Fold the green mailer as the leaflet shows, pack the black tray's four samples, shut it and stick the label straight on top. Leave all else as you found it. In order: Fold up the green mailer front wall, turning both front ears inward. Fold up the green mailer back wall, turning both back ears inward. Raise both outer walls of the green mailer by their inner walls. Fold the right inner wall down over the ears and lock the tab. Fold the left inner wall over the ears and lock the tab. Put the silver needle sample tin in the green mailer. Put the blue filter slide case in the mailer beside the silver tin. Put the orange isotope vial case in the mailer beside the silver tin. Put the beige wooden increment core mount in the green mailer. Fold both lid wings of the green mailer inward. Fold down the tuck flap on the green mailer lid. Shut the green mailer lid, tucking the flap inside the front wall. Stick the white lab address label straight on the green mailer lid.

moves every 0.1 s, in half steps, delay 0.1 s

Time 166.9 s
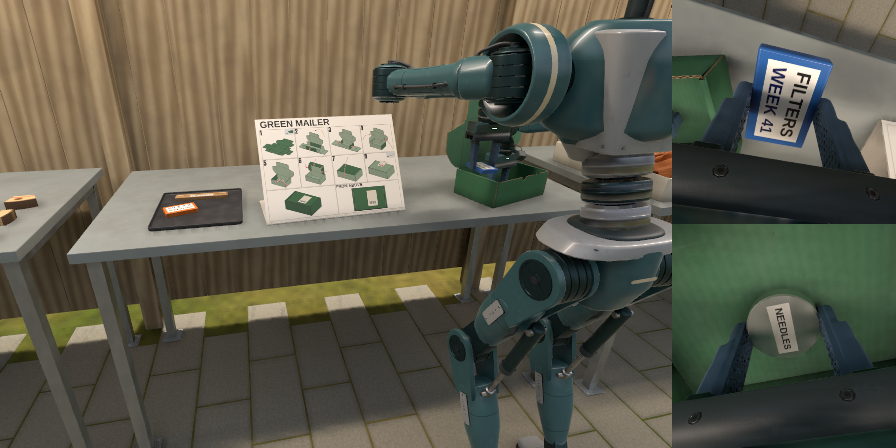C525 R634616579500600500415500448055e704547552 L603581531500600500404500471051e531523510

hold
R500502500500500500510
R500502500500500500509
hold
hold
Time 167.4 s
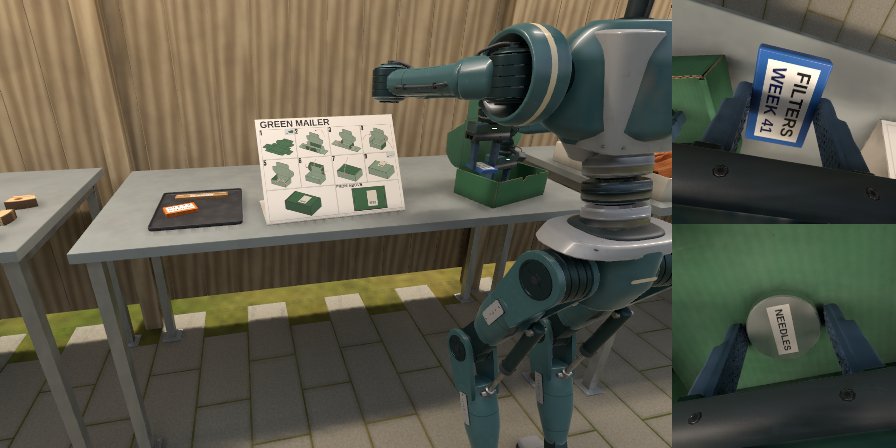C525 R635617579500600500415500448064e704547552 L603581531500600500404500471051e531523510

R500472500
R500426500e511462515
R502396499
R507390495
R524412481499490498503
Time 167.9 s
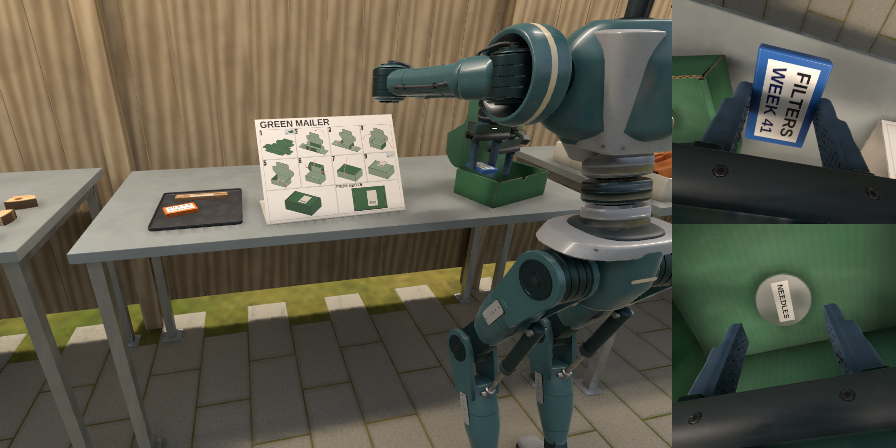C525 R635597578500600500415500448064e707538555 L603581531500600500404500471051e531523510

R549436461499472498500
R569460444500460500503 L515504520500496500500
R582472434500456500500 L540512557500488500500
R588480431499456498504 L556516585500482500500
R592480430497454499500 L561518591502478499500
